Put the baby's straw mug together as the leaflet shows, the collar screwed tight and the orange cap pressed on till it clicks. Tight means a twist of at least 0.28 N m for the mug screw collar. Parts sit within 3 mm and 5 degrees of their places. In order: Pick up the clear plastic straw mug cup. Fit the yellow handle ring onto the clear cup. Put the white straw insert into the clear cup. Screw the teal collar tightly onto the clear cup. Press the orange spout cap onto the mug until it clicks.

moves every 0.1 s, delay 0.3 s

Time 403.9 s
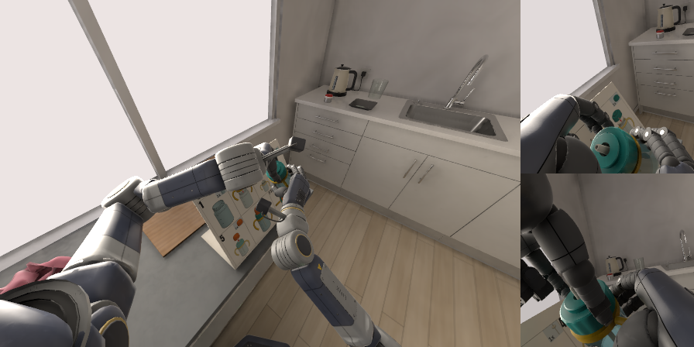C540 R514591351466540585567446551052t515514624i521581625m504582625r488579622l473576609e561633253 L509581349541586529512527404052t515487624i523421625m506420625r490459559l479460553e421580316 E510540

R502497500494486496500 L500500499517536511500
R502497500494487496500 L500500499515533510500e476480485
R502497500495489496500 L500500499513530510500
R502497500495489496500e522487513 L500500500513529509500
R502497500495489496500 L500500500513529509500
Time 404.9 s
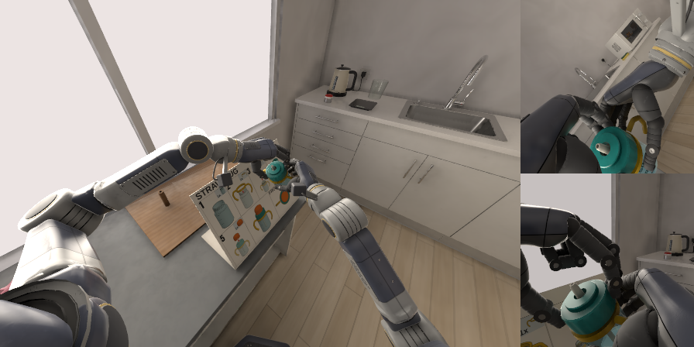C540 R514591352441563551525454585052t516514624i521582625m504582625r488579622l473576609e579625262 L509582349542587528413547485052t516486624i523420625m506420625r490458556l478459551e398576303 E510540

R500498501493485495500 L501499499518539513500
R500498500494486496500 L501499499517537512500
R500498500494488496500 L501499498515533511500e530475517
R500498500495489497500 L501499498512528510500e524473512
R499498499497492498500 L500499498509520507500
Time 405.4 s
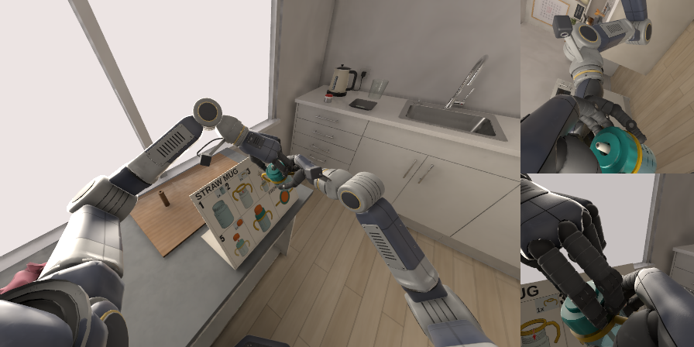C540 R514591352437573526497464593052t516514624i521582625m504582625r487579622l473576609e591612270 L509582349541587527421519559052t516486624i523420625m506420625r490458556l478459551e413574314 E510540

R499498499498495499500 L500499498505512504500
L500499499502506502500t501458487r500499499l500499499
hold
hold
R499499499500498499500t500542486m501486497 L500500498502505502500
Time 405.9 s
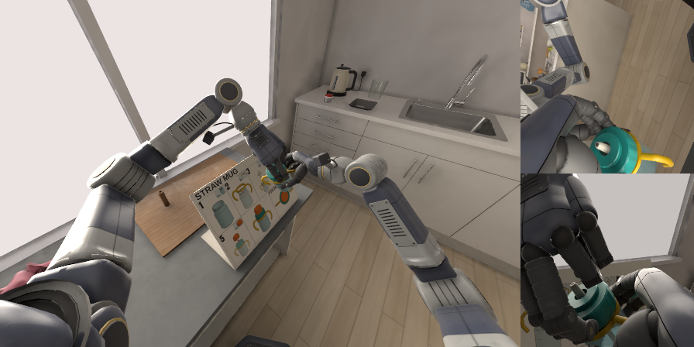C540 R514591352438578509480473594052t516514624i521582625m504582625r487578622l473576609e594605275 L509582349540587527453494588052t516486624i523420625m506420625r490458556l478459551e423564319 E510540

R499499499499496498500 L500500499505511504500
R500499500497493497500 L501500499509519506500e518485505
R500499501496490497500 L501500499512525508500
R499498501495488497500 L500499499513528510500
R499498500495489496500 L500499499513528510500e522477502
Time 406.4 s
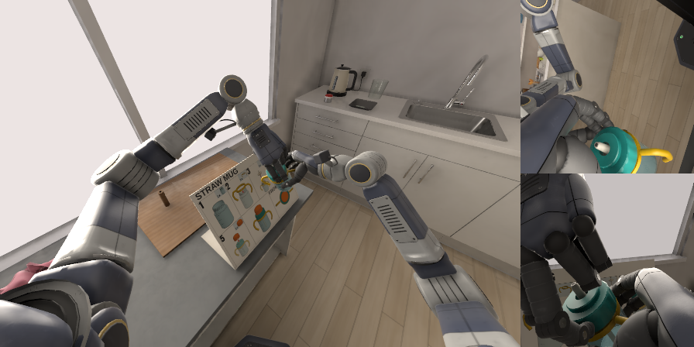C540 R514591352439579506477475594052t516514624i520582625m504582625r487578622l473576609e594603276 L509582349540588527462489592052t515486624i524420625m506420625r490457555l478458550e426562320 E510540

R499499499497492497500 L500500499510522508500e514475499
R499498498498494498500 L499500499507515505500
L499500499504508503500t494458487
Rt498542486
R500499498 Lt490458487m501519495
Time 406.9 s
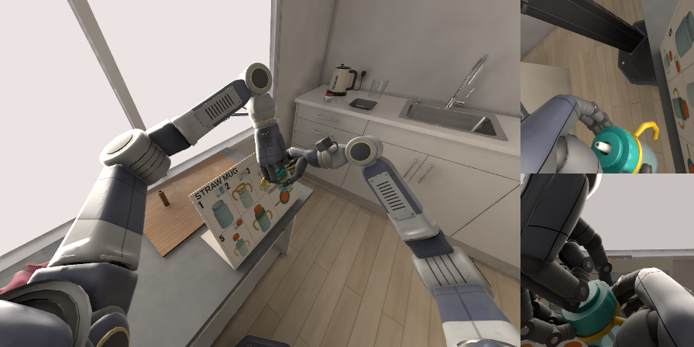C540 R514591352444582489459484590052t516514624i520582625m504582625r487578621l473576609e593596282 L509582349539588528510466593051t521486624i522420625m505421625r490457555l478458550e435551321 E510540

Lt489458487
Lt488458487i501522496
R500499498499496499500 L499501500501502501500
R500499499498494498500t497542486 L499501500502503501500t487458486m502519494
R499499499497493498500
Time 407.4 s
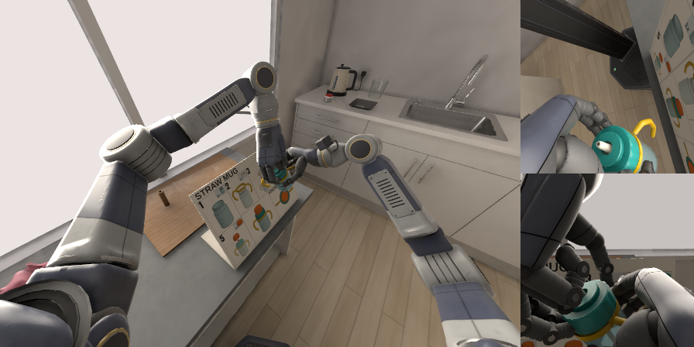C540 R514590352444582488458485589052t517514624i520582625m504581625r487578621l473576609e593596283 L509581349539588528516463592051t523486624i522420625m504422625r490457555l478458550e436549321 E510540

R499498498497493498500 L499500499502503502500
R499498498497493498500 L499500499502504502500t486458486
R500499498497494498500t496542486e498489507
L499501499502503501500
R500499498
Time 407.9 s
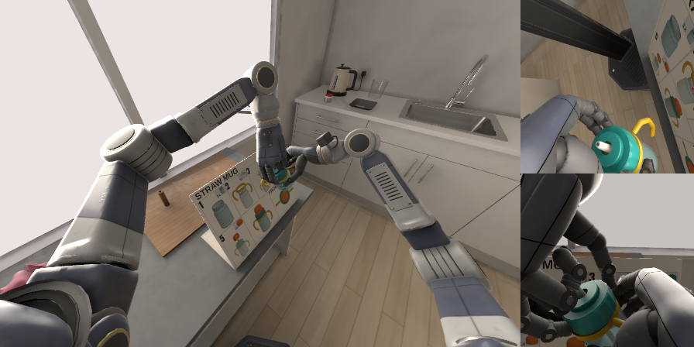C540 R514590352447583482452488587052t517514624i520582625m504581625r487577621l473576609e592594284 L509581349539588528518463591051t522486624i523420625m505421625r490457555l478458550e437549321 E510540

Rt495542486m502487498
hold
Lt492466491i500516497m501515496
Lt495489499i500506500m501505499
L499500499501501501500t500501500i500499500m500499500
Rt494542486 L498500499501500500500t499502500i500498500m500498500
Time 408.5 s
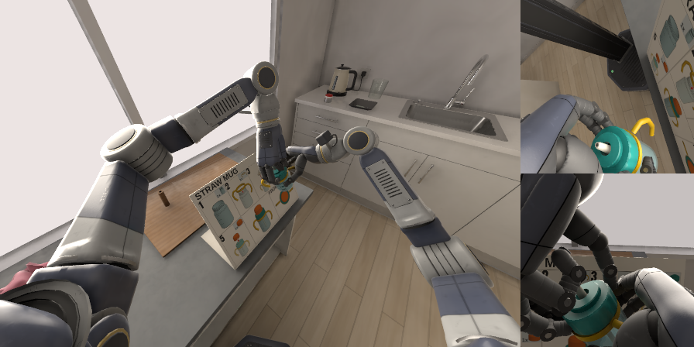C540 R514591352448583480450489586052t517514624i520582625m504581625r487577621l473576609e592592285 L509581349539588528519462591051t520486624i523420625m505421625r490457555l478458550e437549321 E510540

L499500499500499500500t500503500i500496500m500498500
Rt502541487i500476496r501494499 L499499499499498499500t500504500i500495500m500497500
L500499499499497499500t498509500i500492500m501492500r500501504l500502504
Rt508541488i499477496m500485497r501494499 L499499499499496499500t496507500i500496500m502492500l500501503
Rt509542488 L499498498498496499500t495506500m502495500r500502507l501502506
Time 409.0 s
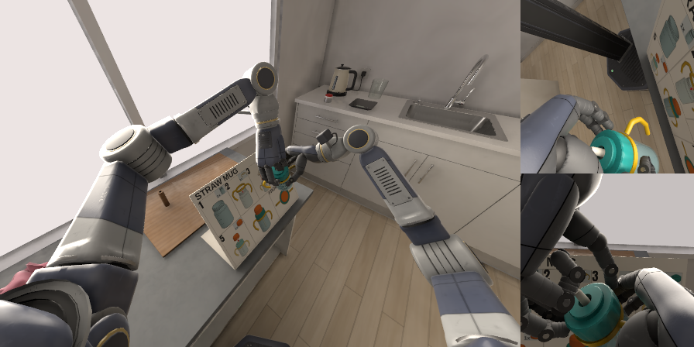C540 R514590352449583478448491585052t507515624i521581625m505583626r487581622l473576609e591591286 L509582349539588529518462591056t520489624i523418625m504417625r490457555l478458550e436549321 E510540

Rt510542488 L498494497498497498500t495505500m501501500r500501504l500501502
L496490496498496498500t495505500m500503500l500500502
Rt509542487m499485497 L492484493497492498500t497504499m500503500r500500502l500500502
L489479492496488496500t500498500i500503500m500504500r500500504l501501504e483494495
L488481493495481493500e474498493
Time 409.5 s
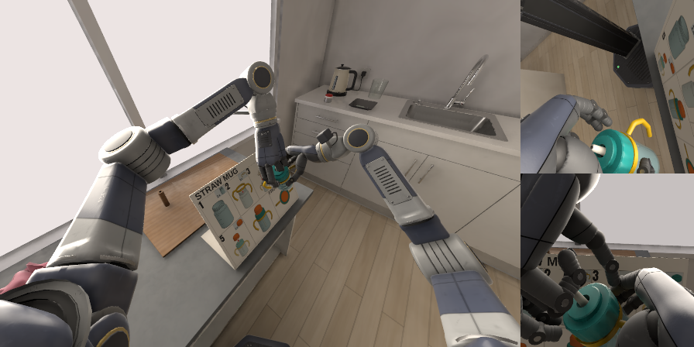C540 R514590352449583477448491585052t509514624i522581626m505582626r488581621l473576609e591591286 L508581349539588529511465593068t516494625i523412626m506409626r490459562l478460556e435550321 E510540

Rt507542487r500495500 L488487496494473490500t502499500i501500500m500501500e468506492
R503498498500502500500 L489494498493467487500t502491500i500503500m500504499r500500499l500499500e460515488
R507496498501506501500 L490498500493463484500t501498500i500501500m500501500r500501500e456521484
R513493496502511503500 L492500501492462482500t501493500i500504500m500504499r500500499e456524480
R518491494502514504500t506543486r500496499 L494500501491462480500t500502500i500499500m500499500r500500501e459526477
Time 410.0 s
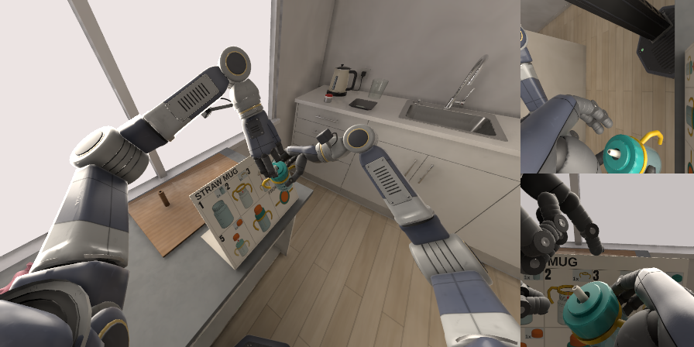C540 R514591352449583478448491585052t513514624i522581626m504582626r488580621l473576609e591591286 L503572347538586533478473594065t514494625i524414626m506414626r490459566l479461560e423550318 E510540

R522489493501517505500 L495500501491463478500l500501501e461528474
R524488493501519505500e508505488 L495499501491464476500e465527471
R524488494502519506500e512510478 L495499501489465475500m500499500e469524470
R523490494502519507500e511511477 L495500502489467475500e474516470
R521491494501516507500e508510482 L497499502490472477500e479507474
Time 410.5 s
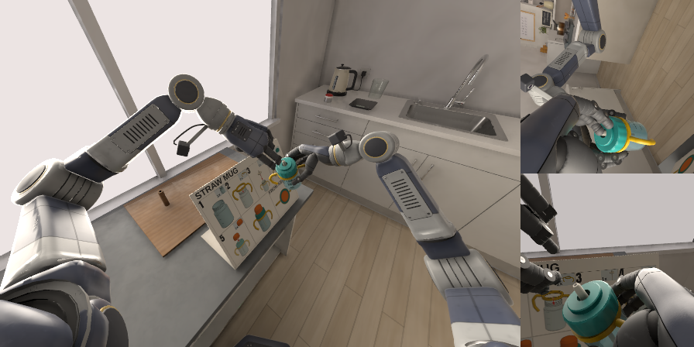C540 R522586351441580491468487594052t516514624i521581626m504581626r488578621l473576609e598595279 L499571348538579548418505556060t515491625i524415626m506416625r490460566l479461559e400561306 E510540

R518492494500513506500 L498499501490477480500e482493478
R516492496500512506500 L497499501490479481500
R515492496501511506500t502543486i499475495e501504493 L497499501491482482500e491492487
R514493495500511506500 L498499499491484483500e499525496
R513494496500510506500 L498499500490484484500
